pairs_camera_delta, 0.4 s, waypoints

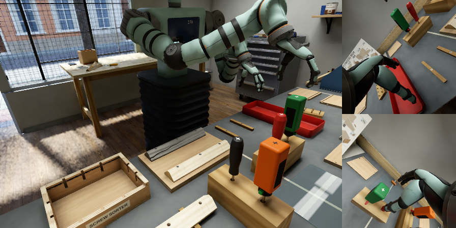R 350 -96 565, 8 89 45, 59 32 -74, 67, tips 13 -1 105, 18 80 105, 3 79 105. L 351 -119 893, 4 90 43, -57 -33 75, 81, tips 13 10 103, 18 -89 104, 3 -90 105. Base. Camera 1251, -5 -90 -43

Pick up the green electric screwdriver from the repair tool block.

R: position x=-2 y=-1 z=+0 rotation rx=-0.1 ry=-0.1 rz=+0.0 grip=-1 thumb thumb_x=+0 thumb_y=-1 thumb_z=+0 index index_x=+0 index_y=+0 index_z=+0 middle middle_x=+0 middle_y=+1 middle_z=+0 | L: position x=-2 y=-1 z=+0 rotation rx=-0.1 ry=+0.1 rz=-0.2 | base forward=+21 left=+8 turn_left=+0.2
